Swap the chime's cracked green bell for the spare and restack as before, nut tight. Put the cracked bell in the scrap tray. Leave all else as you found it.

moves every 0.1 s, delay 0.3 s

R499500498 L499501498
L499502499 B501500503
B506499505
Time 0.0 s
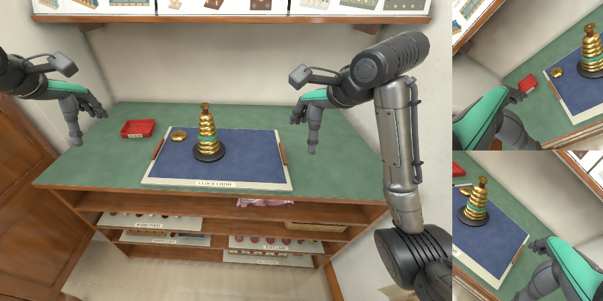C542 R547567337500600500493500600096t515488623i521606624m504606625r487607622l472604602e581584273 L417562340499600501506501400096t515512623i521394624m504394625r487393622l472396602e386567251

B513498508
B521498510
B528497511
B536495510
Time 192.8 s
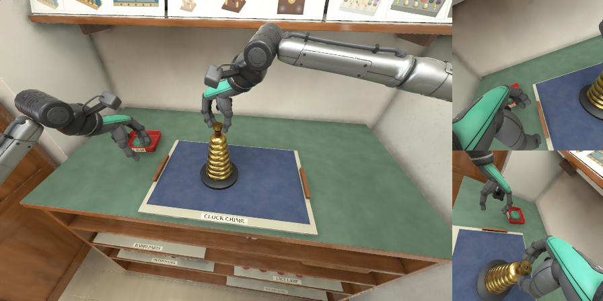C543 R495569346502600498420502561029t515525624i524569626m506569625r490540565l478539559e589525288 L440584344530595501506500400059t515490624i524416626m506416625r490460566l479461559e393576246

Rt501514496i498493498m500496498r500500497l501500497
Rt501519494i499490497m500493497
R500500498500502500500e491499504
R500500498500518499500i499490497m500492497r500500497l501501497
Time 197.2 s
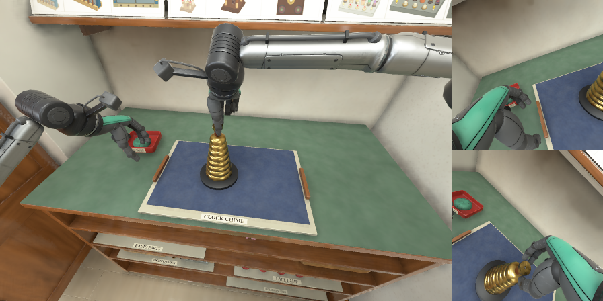C542 R495569346501600498484503599032t514523624i524571626m506570625r490540561l479540555e580515290 L440584344530595501506500400059t515490624i524416626m506416625r490460566l479461559e393576246

R500501498499447502500i500496500l500500502
R500501498499458502500t500504500i500496500m500496500e479533514
R499501498499477502500t500504500i500499500m500496500
Rt500499500m500496500
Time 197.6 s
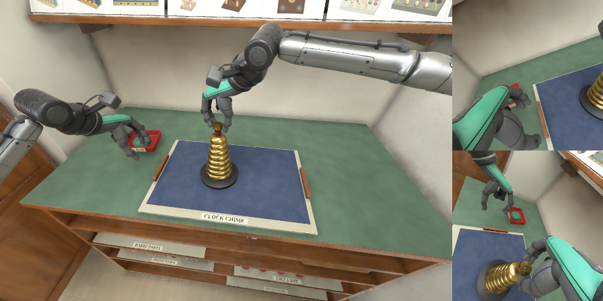C543 R495569346502600498419502559029t515525624i524569625m506569625r491540566l479539559e589523288 L440584344530595501506500400059t515490624i524416626m506416625r490460566l479461559e393575246

Rt500503499i500498500m501500500
Rt501510498i499495499m500498499r500500498l500501498
R500501498500504500500t501509498r500500497l501500497
R501500498500520499500t501509498m500496499
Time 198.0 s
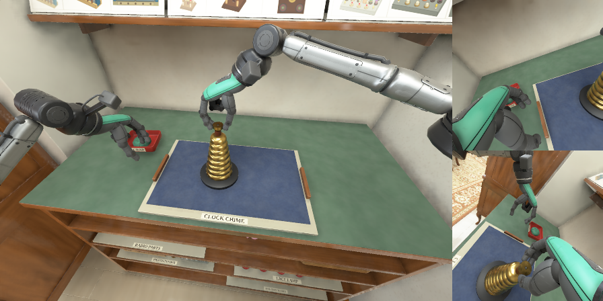C543 R495569347500600498403501525024t515527625i524567626m506565625r490540566l479539560e586530290 L440584343530595501506499400059t515490624i524416626m506416625r490460566l479461559e393575245

R501500498500539499500t501511497i499494498m500495498r500500497l501500497
R500500497501550499500t502512497r500500497
R500500497501552500500t502513496i499492497m500494497l500500498
R500499498501554500500t503515495i499491497m500493497r500500497l500500498e479481506
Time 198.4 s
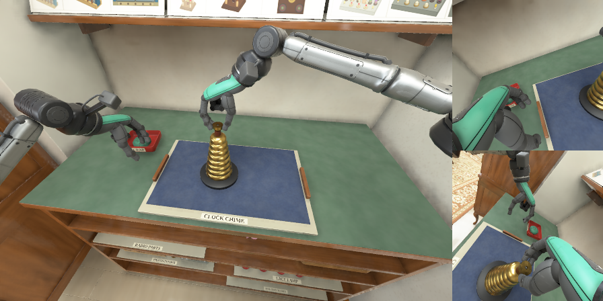C543 R495569346500600498406501534022t515529624i524566626m506565625r491540564l479539557e587529290 L440584344530595501506499400059t515490624i524416626m506416625r490460566l479461559e393575246

R500499498500557500500t503516495l500500498
R499499498500560499500r499500497l500501498e454483513
R499499498500561499500m499494498l500501498
R500499498500561499500t502509498i499495499m500497499r500500499l500500499e440492513
